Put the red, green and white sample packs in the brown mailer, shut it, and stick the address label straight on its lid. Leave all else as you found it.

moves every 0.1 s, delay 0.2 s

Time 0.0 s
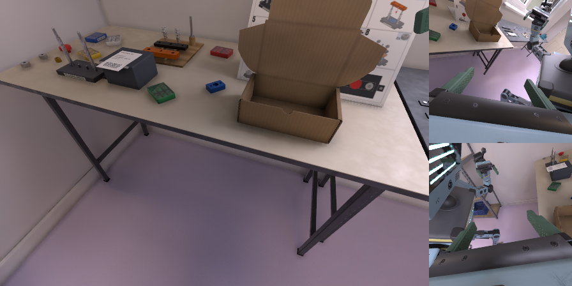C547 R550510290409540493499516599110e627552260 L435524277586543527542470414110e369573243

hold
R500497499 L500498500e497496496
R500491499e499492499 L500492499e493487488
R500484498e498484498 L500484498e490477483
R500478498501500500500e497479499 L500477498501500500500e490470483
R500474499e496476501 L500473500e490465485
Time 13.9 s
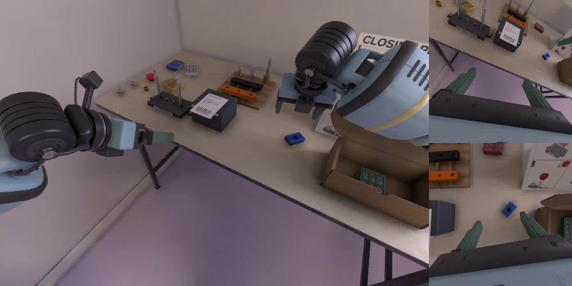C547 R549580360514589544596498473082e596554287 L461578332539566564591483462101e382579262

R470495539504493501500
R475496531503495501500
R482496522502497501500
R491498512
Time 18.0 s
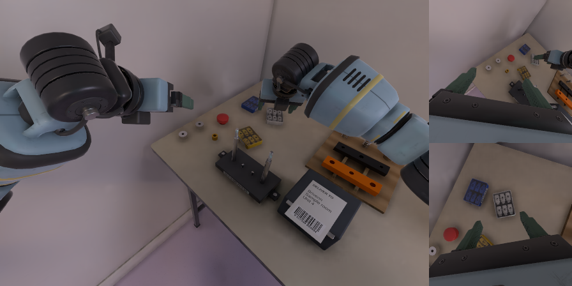C547 R546596378508587549599500484082e587558289 L472557339517567572599487489101e402564285

L502450510497493504500e509431512
L501449510497495504500e508433505
Re500500500 L502450510498497504500e508435499
L503449510498497504500e511435494
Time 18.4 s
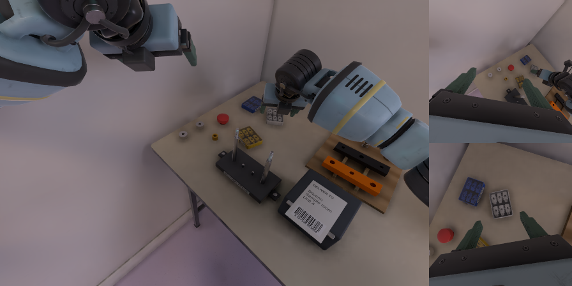C547 R547597377509587549599500483082e588559289 L473535343505571570600493500101e406535291

L503451510498497504500e514446492
L503453509498498503500e519460494
L503463507498499502500e519473496
L503473505499500502500
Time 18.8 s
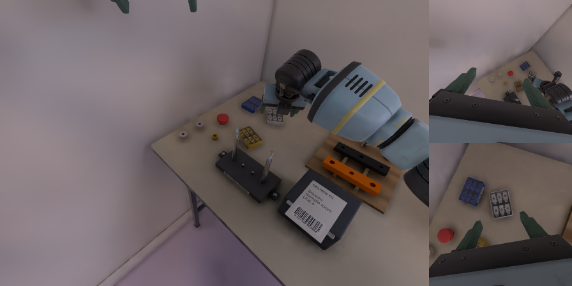C547 R547597377509587549599500483082e588559289 L475514347499574568600498504101e412512289

L501486503
L500495502
hold
L500500500
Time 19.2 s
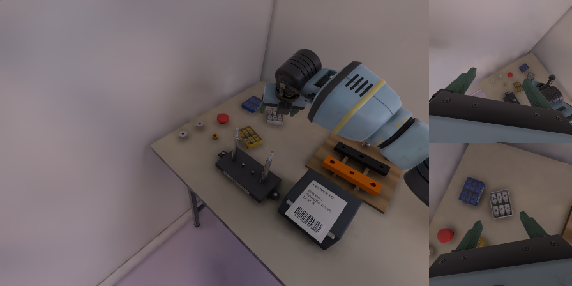C547 R547596377508587549599500483082e588559289 L475506348498574567600500503101e417507288

R501501501500500500497
R503509506
R505517512500501500495
R505522515
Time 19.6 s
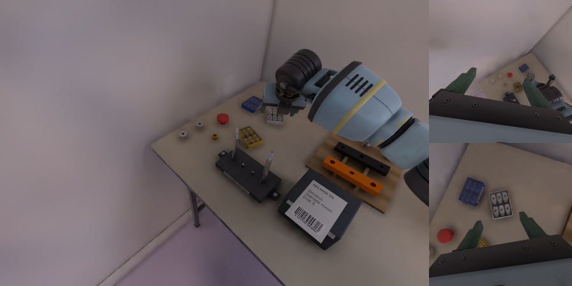C547 R548598378508587549599500483079e588559289 L475506348498574567600500503101e416507288

R505522515
R503520512
R503516509
R501509505
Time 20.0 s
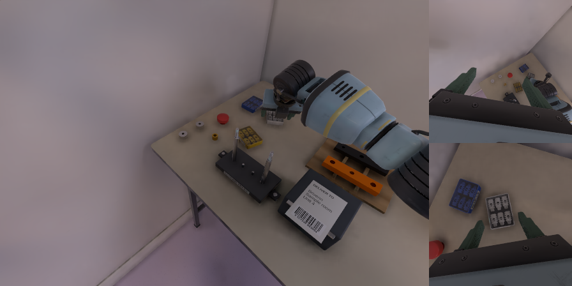C547 R550607385509587549598500482074e582561290 L475506348498574567600500503101e416507288

R500503502501501500497
hold
R500499500500500500481
hold
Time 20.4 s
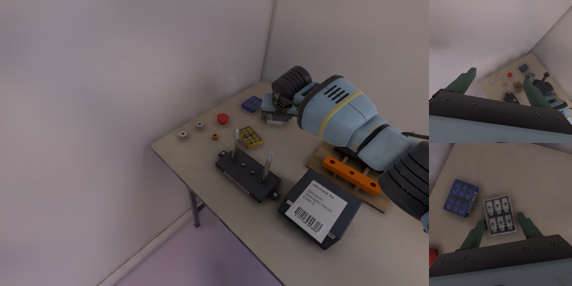C547 R550609386509586549598500482071e580562290 L475506348498574567600500503101e416507288

hold
R500500500
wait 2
R500487498
R499472495
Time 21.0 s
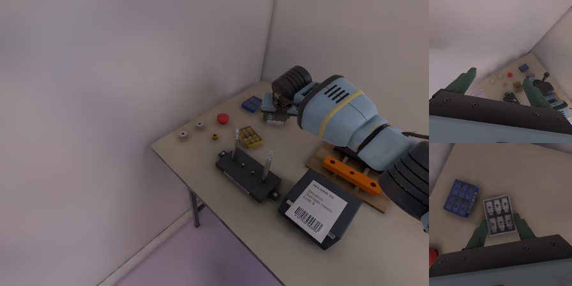C547 R550609386509587549598500482055e580562290 L475506348498574567600500503101e416507288

R497461491
R496458486
R493455481
R490455476
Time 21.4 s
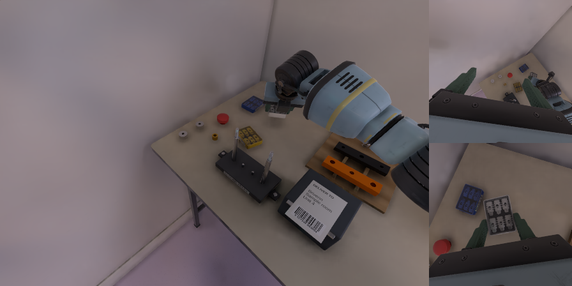C547 R549595382509586550598500482055e585557290 L475506348498574567600500503101e416507288

R488455474
R488455473
R488454473
R489454473
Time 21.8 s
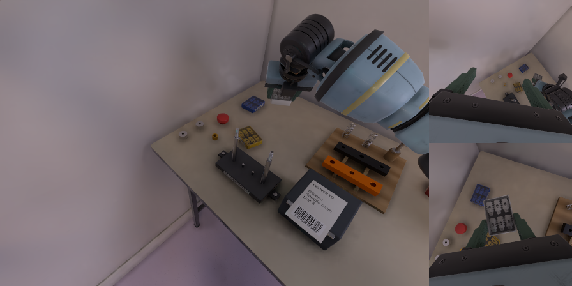C547 R545575371509586550598500482055e590550290 L475506348498574567600500503101e416507288

R488455473
R488454472e502473500
R488454473e504462498
R488454473e504454496
